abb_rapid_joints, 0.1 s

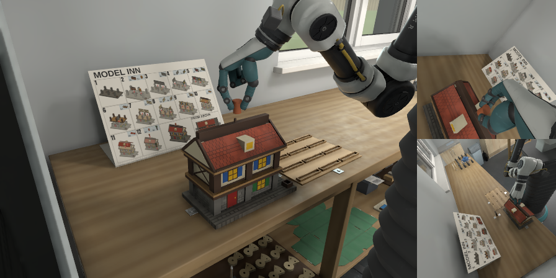R joints -7 23 137 -4 -103 45, 343 -346 231, 0 0 -100, 77 -64 0, 11, tips 15 31 124, 25 56 126, 6 58 125, -10 41 57, -22 41 52. Torso joints 463. Base. Camera 538 207 400, -21 -89 -40, -97 24 -2
MoveAbsJ [-6.7,22.6,136.8,-4.5,-102.9,45.4], vmax, fine, tool0;
g_MoveTo 10.5;
Set_thumb [15.1,31.5,124.0];
Set_index [24.6,56.2,125.7];
Set_middle [6.3,57.7,125.1];
Set_ring [-10.3,41.5,56.9];
Set_little [-21.8,41.1,52.1];
Set_torso [462.8];
Set_base [0.0,0.0,0.0];

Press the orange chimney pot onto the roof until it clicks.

MoveAbsJ [-6.9,22.9,136.9,-4.3,-102.8,45.7], vmax, fine, tool0;
g_MoveTo 0.0;
Set_thumb [16.1,38.9,122.2];
Set_index [23.3,51.2,124.1];
Set_middle [6.0,55.0,123.9];
Set_ring [-10.5,41.7,56.5];
Set_little [-21.4,41.1,52.1];
Set_base [0.0,0.1,0.0];
